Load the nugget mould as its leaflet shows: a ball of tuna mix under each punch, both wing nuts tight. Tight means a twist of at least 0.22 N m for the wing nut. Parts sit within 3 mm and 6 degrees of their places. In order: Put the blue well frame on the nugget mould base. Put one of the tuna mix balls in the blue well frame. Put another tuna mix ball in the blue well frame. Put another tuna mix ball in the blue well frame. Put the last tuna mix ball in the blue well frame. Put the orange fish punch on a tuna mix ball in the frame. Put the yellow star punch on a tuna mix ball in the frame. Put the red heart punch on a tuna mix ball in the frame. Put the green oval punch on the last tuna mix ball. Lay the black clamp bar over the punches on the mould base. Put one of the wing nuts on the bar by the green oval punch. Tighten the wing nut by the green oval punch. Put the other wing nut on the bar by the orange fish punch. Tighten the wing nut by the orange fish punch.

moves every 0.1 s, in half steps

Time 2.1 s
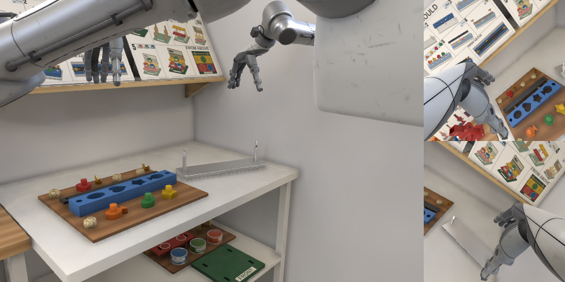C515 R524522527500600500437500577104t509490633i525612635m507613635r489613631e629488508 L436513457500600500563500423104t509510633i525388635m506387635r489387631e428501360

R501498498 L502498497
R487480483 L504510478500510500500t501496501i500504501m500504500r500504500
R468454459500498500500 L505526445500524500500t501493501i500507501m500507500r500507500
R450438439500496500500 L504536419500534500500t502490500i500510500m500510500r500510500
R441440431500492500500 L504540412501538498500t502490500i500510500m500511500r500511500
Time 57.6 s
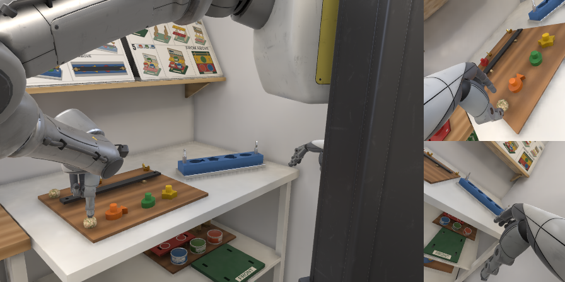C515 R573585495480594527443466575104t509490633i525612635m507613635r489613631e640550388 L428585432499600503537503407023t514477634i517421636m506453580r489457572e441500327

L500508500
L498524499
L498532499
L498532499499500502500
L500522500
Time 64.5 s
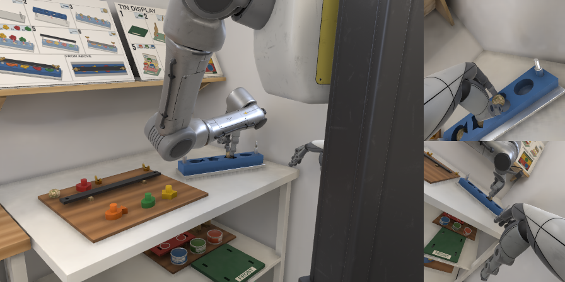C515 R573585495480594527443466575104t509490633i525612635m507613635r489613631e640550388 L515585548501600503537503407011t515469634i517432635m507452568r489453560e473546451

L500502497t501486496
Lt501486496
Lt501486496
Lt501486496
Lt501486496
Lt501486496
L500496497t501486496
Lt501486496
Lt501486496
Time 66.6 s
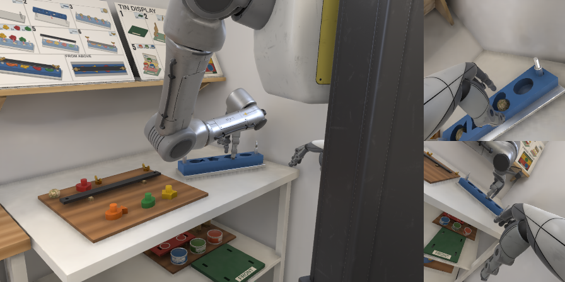C515 R573585495480594527443466575104t509490633i525612635m507613635r489613631e640550388 L515585548501600504537503407038t512487634i518413638m507452568r489453560e473546451

Li503493500
Li503493500
Li503493500
L494476495t500497500i495495498m500501513r500503511
L485434490t501494500i495500498
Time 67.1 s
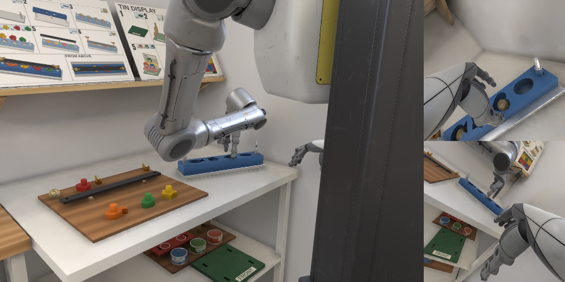C515 R573585495480594527443466575104t509490633i525612635m507613635r489613631e640550388 L515585548501600503537503407043t512487634i522404637m507452568r489453561e473546451

L466414478t501491500i495505498e463486503
L441426462i499508499e445488484
L418454451t500499500i500510500e433494461
L409480443t500500499i500511500e429500444
L404496440t500501500i500511500e429500433
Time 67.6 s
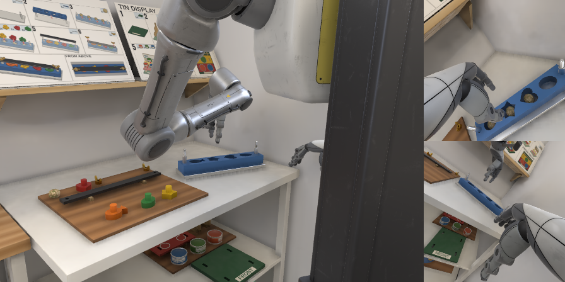C515 R573585495480594527443466575104t509490633i525612635m507613635r489613631e640550388 L498568538501600504537504407029t514479634i516414635m507453580r489456571e458544443

L404504440i500505500e431498427
L404508440t500499500i500503500e434492424
L405510442i500503500e436488421
L405508442499500502500t501489498i501513498m500500497r500500498e439482421
L406508440t500499500i500501500m500501500r500501500e442478421
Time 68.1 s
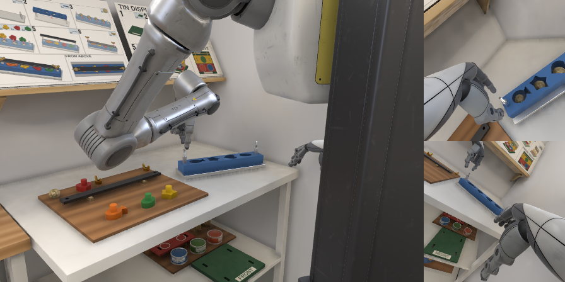C515 R573585495480594527443466575104t509490633i525612635m507613635r489613631e640550388 L473570523501600504537503407022t514476634i517424635m507453580r489456571e441542422

L406508440e444474417
L405510442m500500502r500500501e449468419
L407508443
L407508443
L408508441499500502500
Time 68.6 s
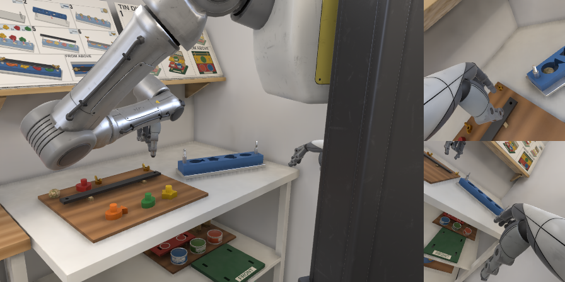C515 R573585495480594527443466575104t509490633i525612635m507613635r489613631e640550388 L448573508500600503537503407023t514477634i517422635m507453581r489456571e427533400

L408508441
L406508440
L405508442e468444430
L407508443e471442435
L408508441e476442442
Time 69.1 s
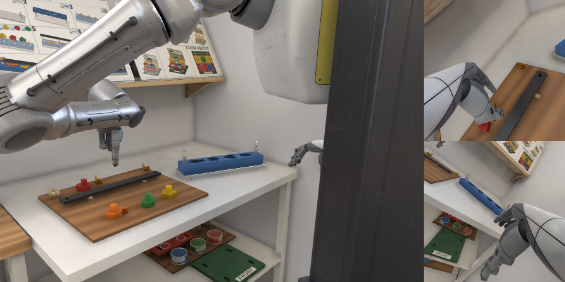C515 R573585495480594527443466575104t509490633i525612635m507613635r489613631e640550388 L422576493500600503537502407023t514477634i517422635m507453581r489456571e419520380

L408508441499498502500
L408506441
L409508443
L411510444
L421520450
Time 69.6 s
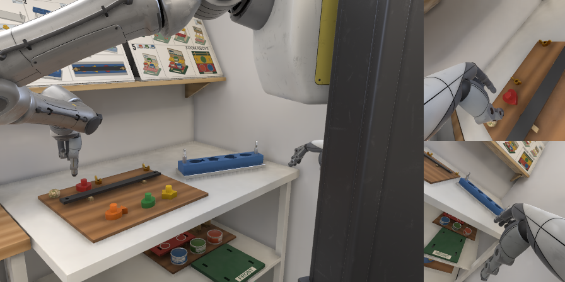C515 R573585495480594527443466575104t509490633i525612635m507613635r489613631e640550388 L398579478500600502537502407023t514477634i517422635m507453581r489456571e414505369

L435536459
L458534472
L482516487
L498502496
hold
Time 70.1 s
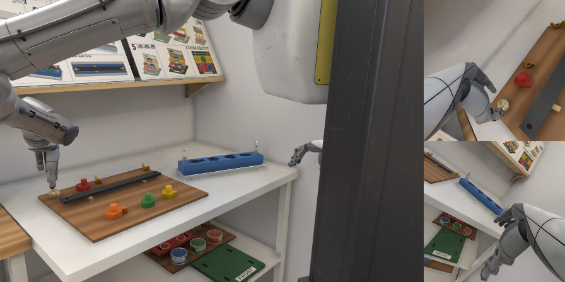C515 R573585495480594527443466575104t509490633i525612635m507613635r489613631e640550388 L387585472500600502538502407023t514477634i517422635m507453581r489456571e414503367

hold
hold
hold
L504498501
hold
hold
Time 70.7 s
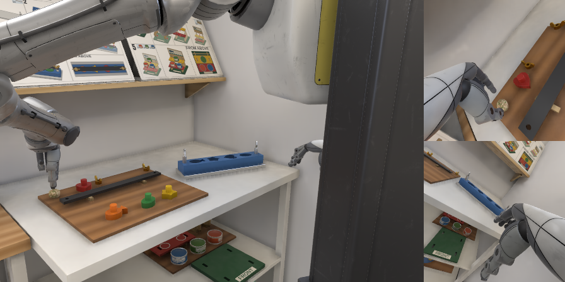C515 R573585495480594527443466575104t509490633i525612635m507613635r489613631e640550388 L388585472500600502538502407023t514477634i517422635m507453581r489456571e414504367

hold
L500514497
L498530496500502503500
L500534497
L501526498
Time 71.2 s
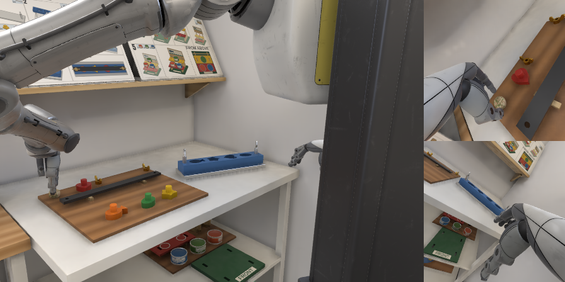C515 R573585495480594527443466575104t509490633i525612635m507613635r489613631e640550388 L387590472499600502537502407023t514477634i517422635m507453581r489456571e416508368

L503514497
hold
hold
L503498500
L503498500t500498500i499501500
Lt501495500i500505500
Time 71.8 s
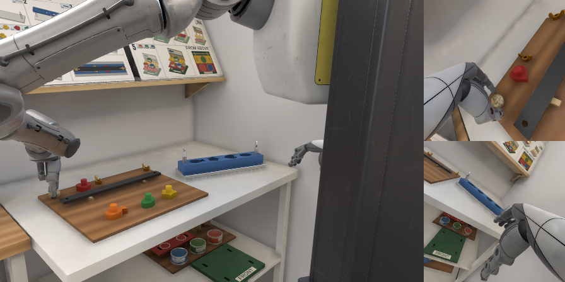C515 R573585495480594527443466575104t509490633i525612635m507613635r489613631e640550388 L387592472499600502537502407023t514477634i516422635m507453581r489456571e417509368

Li500505500
Lt501496500i500505500
Lt501497500i500505500
Lt501497500i500505500
Lt501497500
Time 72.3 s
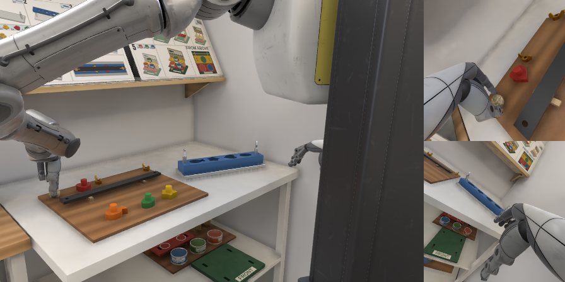C515 R573585495480594527443466575104t509490633i525612635m507613635r489613631e640550388 L387592472499600502537502407014t515471634i516428636m507453581r489456571e417509368

Lt500500501i500501500
Lt500496499i500506498m500500499
Lt500491498i501511497m500500496r500500497
L504492498t501486496i502514496
L515458497t501486496m500500496r500500497
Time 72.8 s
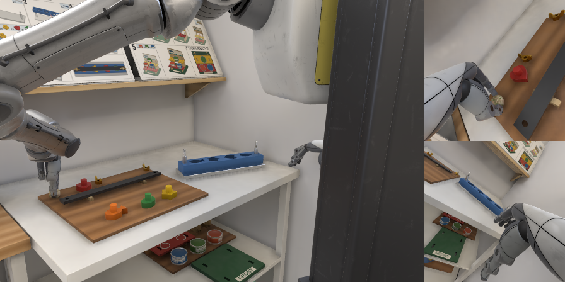C515 R573585495480594527443466575104t509490633i525612635m507613635r489613631e640550388 L387592472499600502537502407011t515470634i516432635m507453577r489456569e417509368

L535428496t501485496i502513496m500500497r500500497
L569438494t501486496m500500497r500500497
L597472492t501486496m500500497r500500497
L610492492t501487496m500500497r500499497
L612496499t501487496m500500497r500499497e529540485
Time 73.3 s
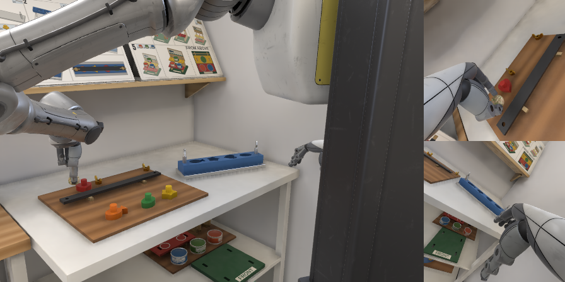C515 R573585495480594527443466575104t509490633i525612635m507613635r489613631e640550388 L406581470498600502537503407010t515469634i517432635m507453573r489456565e420509360

L611496509t501487496m500500497r500499497
L609496521t501487497m500500497r500499497
L606496534t500487497m500499497
L601494545t500487497r500499499
L595494556t501486496r500499499
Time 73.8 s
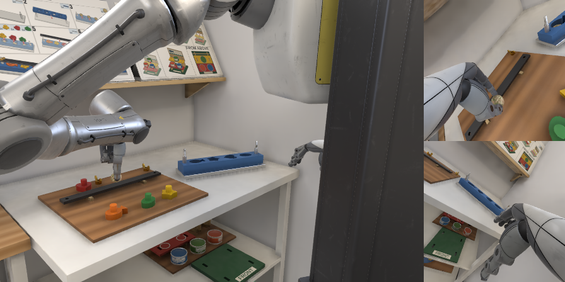C515 R573585495480594527443466575104t509490633i525612635m507613635r489613631e640550388 L433580477498600502537503407011t515469634i516432635m507452568r489454561e427525366

L591494563t500486496
L590494567t500486496e526560586
L589494569t500487496
L587494570t500487496
L589494569t500487496
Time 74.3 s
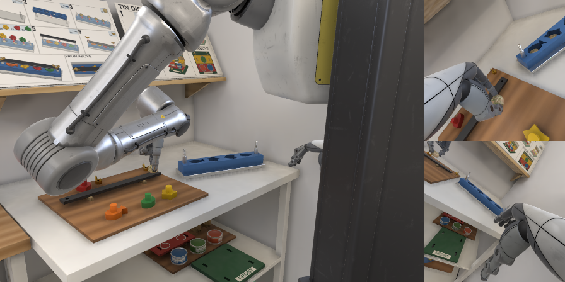C515 R573585495480594527443467575104t509490633i525612635m507613635r489613631e640550388 L456580495498600502537502407011t515469634i516432635m507452568r489454560e436541388

L587494568t500487496
L587494568t500487496e546534593
L587492568t500487497e548528594
L587492567t500487497e553524591
L587494567t500487497e557518589
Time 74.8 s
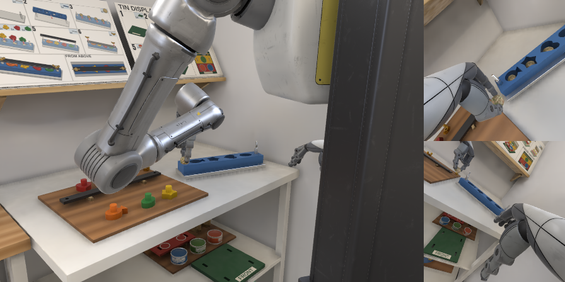C515 R573585495480594527443467575104t509490633i525612635m507613635r489613631e640550388 L479578513498600502537502407011t515469634i516432635m507452568r489454560e449550413

L587494567t500486496
L586494566501500498500t500486496
L586492566t500486496
L586494566t500487496e562496581
L584492568t500487496e562488581
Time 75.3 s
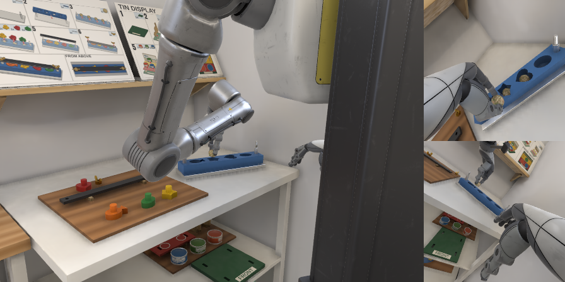C515 R573585495480594527443466575104t509490633i525612635m507613635r489613631e640550388 L502577531499600502537502407011t515469634i516432635m507452568r489454560e466552435

L587494567t500487496e550476586
L586494566t500487496e542466586
L581496565t500487496e549468577
L577500561t500487497e560472565
L566516552t500487497
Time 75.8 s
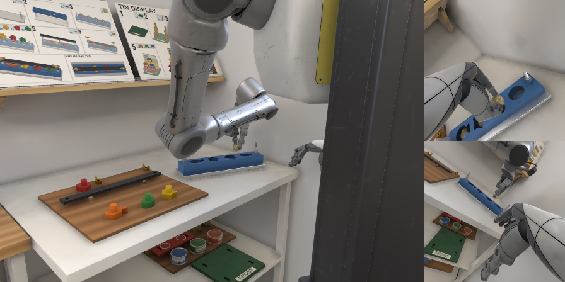C515 R573585496480594527443466575104t509490633i525612635m507613635r489613631e640550388 L524577549498600501537502407011t515469633i516432635m507452568r489454560e481544456

L552528540t500487497
L529522522t500486496
Lt500486496
L495502496t500486496
Lt500487496
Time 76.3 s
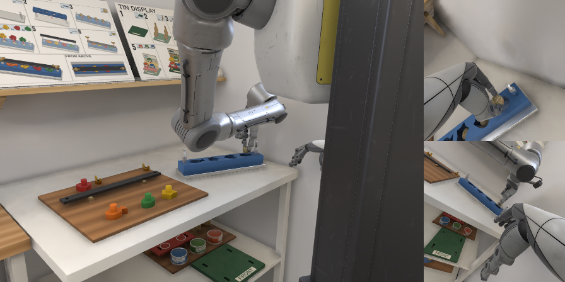C515 R573585495480594527443466575104t509490633i525612635m507613635r489613631e640550388 L531581555499600502537502407011t515469634i516432635m507452568r489454560e488542460

Lt500487496
Lt500487496
L498498499t500487496
L497498497t500487496
Lt500487497
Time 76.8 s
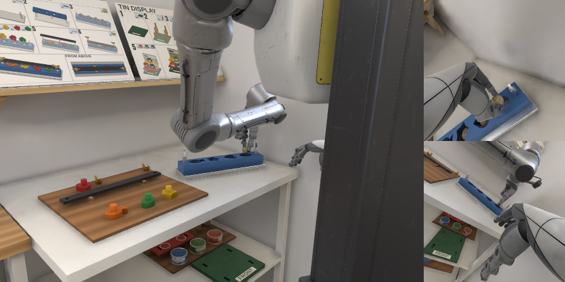C515 R573585496480594527443466575104t509490633i525612635m507613635r489613631e640550388 L531581555499600502537502407011t515469633i516432635m507452568r489454560e488543460

L497498497t499487497
Lt499487497
Lt500486496
L500502500499500504500t499486496
L503508503498500509500t499486496
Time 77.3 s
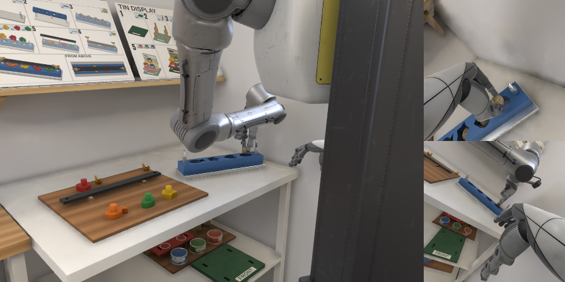C515 R573585495480594527443466575104t509490633i525612635m507613635r489613631e640550388 L531582555499600502537502407011t515469634i516432635m507452568r489454560e488542460

L503514503498500511500t499486496
L502514501t499486496
L498510499t499486496
Lt499486496
L498500496t499486496
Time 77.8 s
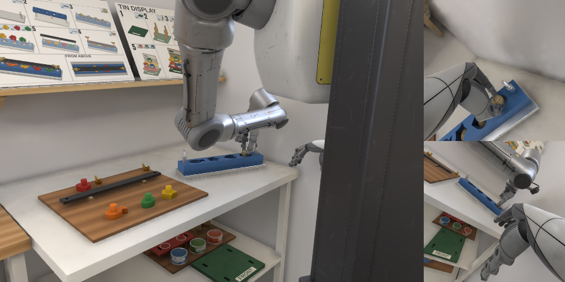C515 R573585496480594527443466575104t509490633i525612635m507613635r489613631e640550388 L531585556493600501537503407011t515469634i516432635m507452568r489454560e490542461

Lt499486496
Lt499486496
Lt498511501i500497500
Lt498512501i499493501
Lt498512500
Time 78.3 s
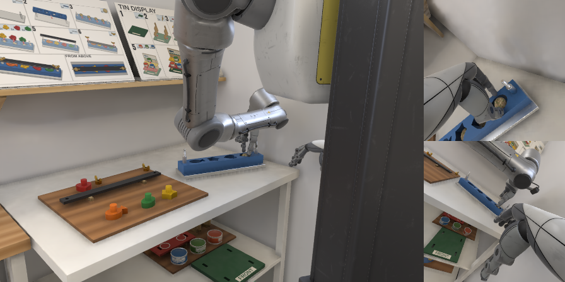C515 R573585495480594527443466575104t509490633i525612635m507613635r489613631e640550388 L531585556493600501537503407019t514476634i516430635m507452568r489454560e490542461

Lt498512500i499493501
Lt498509499i501493501
Lt499505500i501493501
Lt500501500i502493501
Li502493501
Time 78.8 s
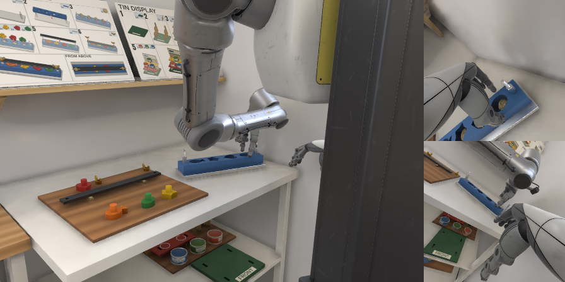C515 R573585495480594527443466575104t509490633i525612635m507613635r489613631e640550388 L531585556493600501537503407036t512487634i517417637m507452568r489454560e490542461

Li502493501
Li502493500
Li502493500
Li503493500
Li503493500
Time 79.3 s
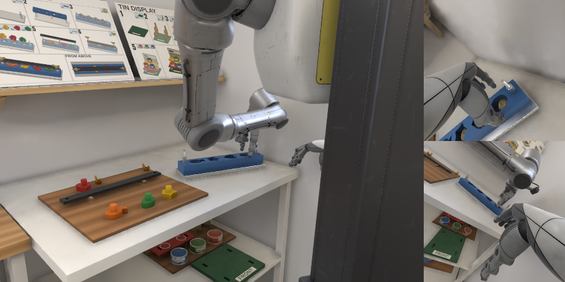C515 R573585495480594527443466575104t509490633i525612635m507613635r489613631e640550388 L531585556493600501537503407042t512487634i521406638m507452568r489454560e490542461

Lt501497500i502492499
Lt504476501i502484496m499503517r500503506
Lt509446493i504464487m497482555r499502535
Lt514425477i506451473m497427564r496467566
Lt516423464i505462475m498381523r493405552
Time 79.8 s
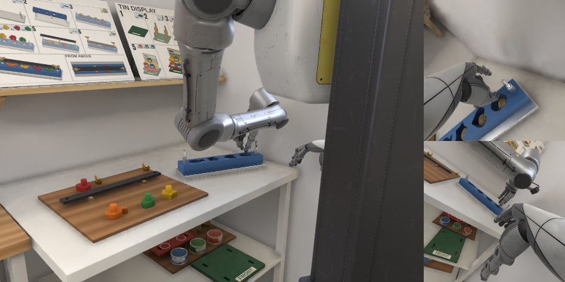C515 R573585495480594527443466575104t509490633i525612635m507613635r489613631e640550388 L531585556493600501537503407024t523426625i527360619m504412635r487444614e490542461

Lt509458474i503480483r493393514
Lt504484487i501493493m501451475r496426483
Li500499499m501491492
Lt499504503i501508507m500525516r500505504
Lt499506500i502518515m500587518r503558519
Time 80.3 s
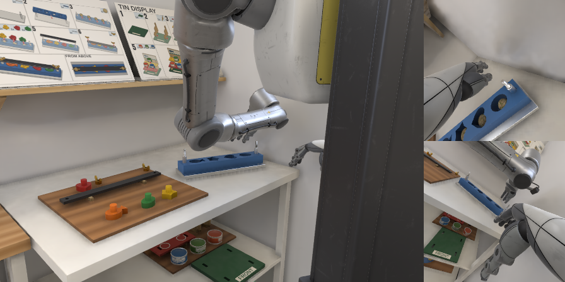C515 R573585495480594527443466575104t509490633i525612635m507613635r489613631e640550388 L531585556493600501537503407037t529399606i529350610m505342618r482351613e490542461

Lt498511498i503523517m501615476r507603491
Lt498511497i502524515m501587437r507594448
Lt498512501r506551438
Lt499505499m500503472
Lt500502499i500503502r500500490
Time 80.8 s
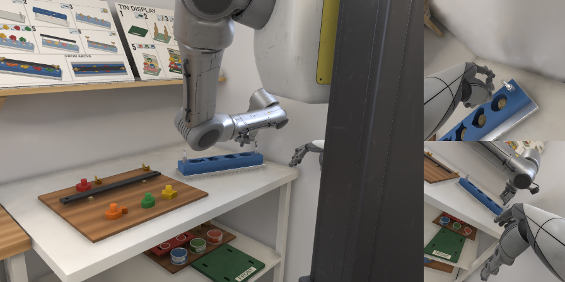C515 R573585495480594527443466575104t509490633i525612635m507613635r489613631e640550388 L531585556493600501537503407000t527413603i531380630m505457571r490461569e490542461

Lt500501498m501500498r500499494
L502482489503500500500t500501500m501500498r499498495
L504450471508500499500t500501500
L506456447514502499500t500501500m500500498e473522466
L510496421520502501500e467538437
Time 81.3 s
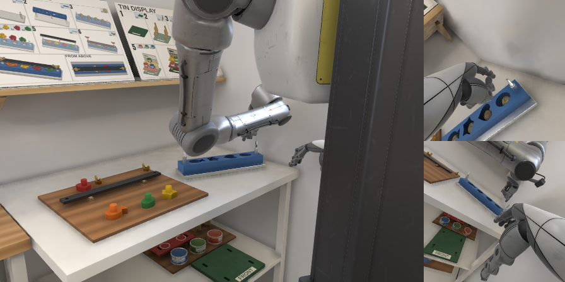C515 R573585496480594527443466575104t509490633i525612635m507613635r489613631e640550388 L532578549493599509536511407000t527414602i531381631m506457571r489459564e487544457

L510540418521502503500
L507562437517502502500
L504556461510502501500
L502530483
hold
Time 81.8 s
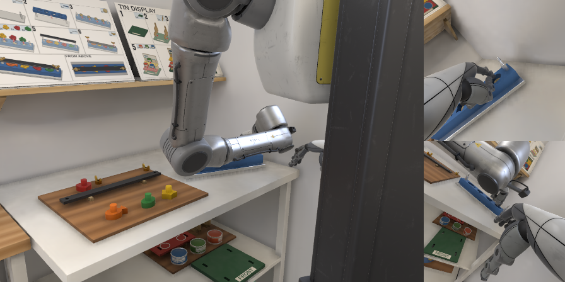C515 R573585495480594527443466575104t509490633i525612635m507613635r489613631e640550388 L534589538492598520534521409000t527414602i531381631m506457570r489459564e483552443

hold
hold
L500510497
L497520497501498498500
L497520497
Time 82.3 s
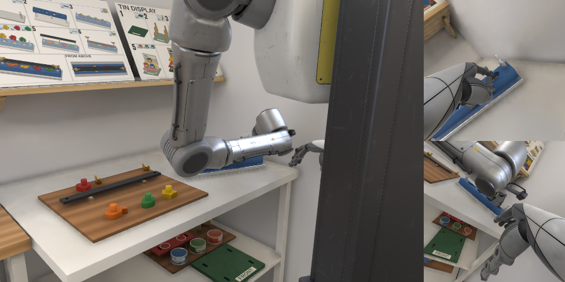C515 R573585495480594527443466575104t509490633i525612635m507613635r489613631e640550388 L533592538492598519535521409000t527414602i531381631m506457570r489459564e484553443

L498514499
L496506499
L493498499
L493482499i499501500e489496506
L493466502497500500500e491492513
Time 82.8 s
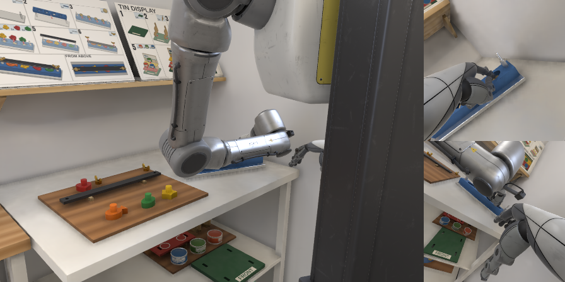C515 R573585495480594527443466575104t509490633i525612635m507613635r489613631e640550388 L532591538493598520535521409000t527414602i531381631m506457570r489459564e483553442

L481456518490496496500e495484527
L467452538481492491500e497476543
L454454553475488489500e501468557
L450460557474488488500e503462561
L467474538482492493500
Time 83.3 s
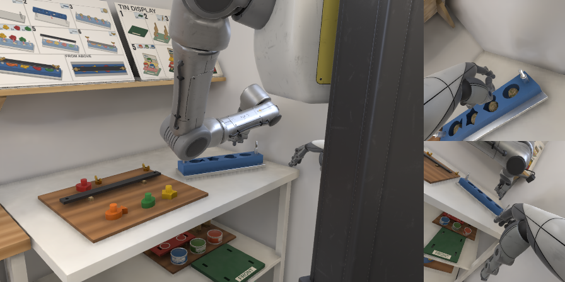C515 R573585496480594527443466575104t509490633i525612635m507613635r489613631e640550388 L523581549500600501544501410000t527414602i531381631m506457570r489459564e482546454

L487488512
hold
hold
hold
hold
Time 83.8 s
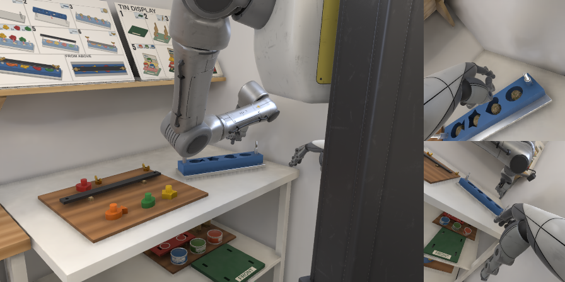C515 R573585495480594527443466575104t509490633i525612635m507613635r489613631e640550388 L522580550500600500544500410000t527414602i531381631m506457570r489459564e482545456

L498500499
L498500499
hold
hold
L486464485502500501500
L472438471504502501500
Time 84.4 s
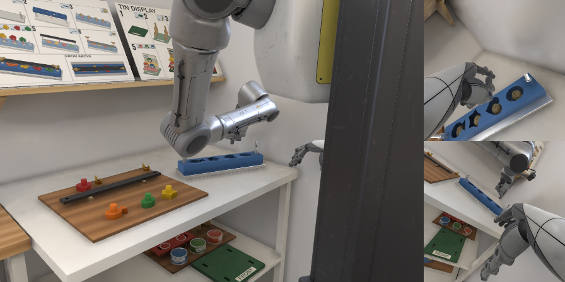C515 R573585496480594527443466575104t509490633i525612635m507613635r489613631e640550388 L521578549500600500544500410000t527414602i531381631m506457570r489459564e481545455

L453456451507504504500e437506469
L434494435509504505500e418512445
L424518429509504505500e418518424
L425526427510506504500e426518412
L428528427510506504500e428512406
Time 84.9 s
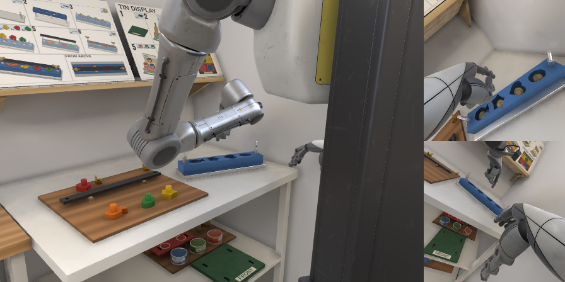C515 R573585495480594527443466575104t509490633i525612635m507613635r489613631e640550388 L505576534496600509540510409000t527414602i531381631m506457570r489459564e463548439

L430528428509506505500
L431530430510504506500
L433532434512504505500
L446544446507504504500e454492418
L462552462504504501500e472494441
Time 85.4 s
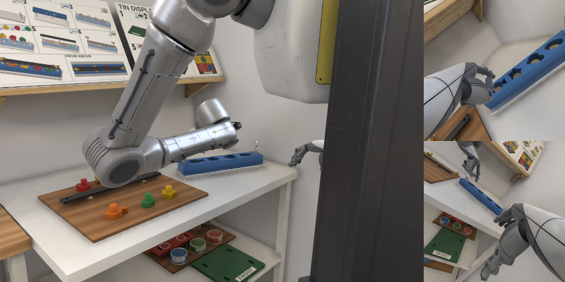C515 R573585495480594527443466575104t509490633i525612635m507613635r489613631e640550388 L488585517493598518535520409000t527414602i531381631m506457570r489459564e448548415

L480536480e488498468
L495512493502500501500e496500489
hold
hold
hold
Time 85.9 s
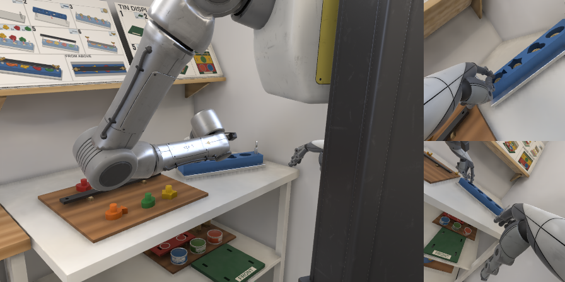C515 R573585495480594527443466575104t509490633i525612635m507613635r489613631e640550388 L485589515492598519535521409000t527414602i531381631m506457570r489459564e446548411

hold
hold
L503496497
hold
hold
hold
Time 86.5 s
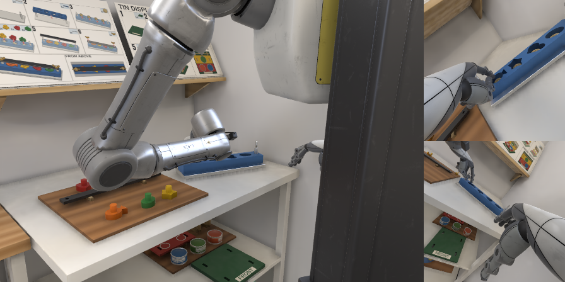C515 R573585495480594527443466575104t509490633i525612635m507613635r489613631e640550388 L485589515492598519535521409000t527414602i531381631m506457570r489459564e446548410

L503510500
L503522500
L501522498
L501514498
L506506500
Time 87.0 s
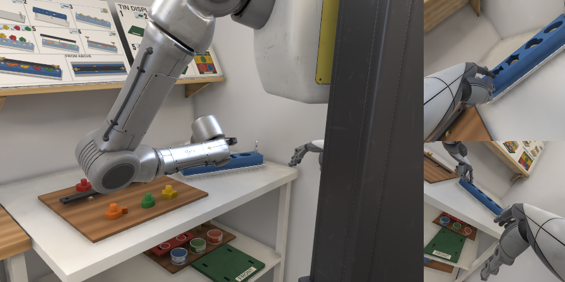C515 R573585495480594527443466575104t509490633i525612635m507613635r489613631e640550388 L486593515492598519535521409000t527414602i531381631m506457570r489459564e447549410

L509498502
L507482501i501501500
L503466500
L501458498
L501456498e487490512
